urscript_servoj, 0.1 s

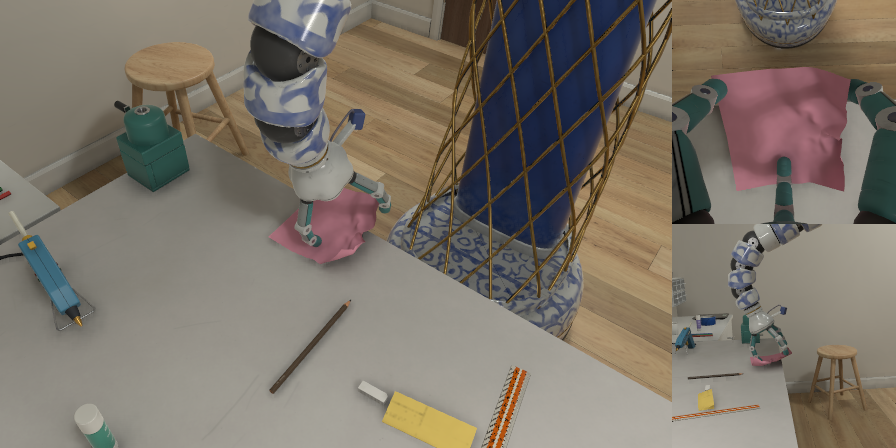R joints -65 25 32 -5 15 -30 -63, 629 -28 42, -43 1 -90, 48 85 -22, 116, tips 0 -67 147, 58 34 147, -56 33 146. Torso joints 665. Camera 1129 370 618, -56 -46 -69, -64 77 1
servoj([-1.1348, 0.4281, 0.5590, -0.0894, 0.2551, -0.5168, -1.1072])
rq_move(46)
set_thumb([0.000, -0.067, 0.147])
set_index([0.058, 0.034, 0.147])
set_middle([-0.056, 0.033, 0.146])
set_torso([0.665])

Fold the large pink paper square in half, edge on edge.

servoj([-1.0691, 0.4399, 0.5242, -0.0993, 0.2165, -0.5086, -1.0975])
rq_move(22)
set_thumb([0.000, -0.067, 0.146])
set_middle([-0.074, 0.043, 0.142])
